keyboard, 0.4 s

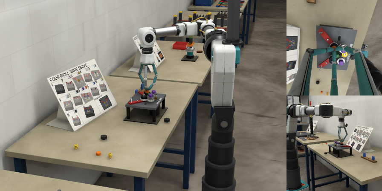R 18 782 2211, 0 100 0, 76 0 -65, 4, tips 0 -9 199, 9 4 199, -6 3 198. Base. Camera 927, 0 35 94, 100 1 0

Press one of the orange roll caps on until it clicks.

> a1 r9 s1 x4 thumb 0 1 0 index -1 0 -1 middle 1 0 -1
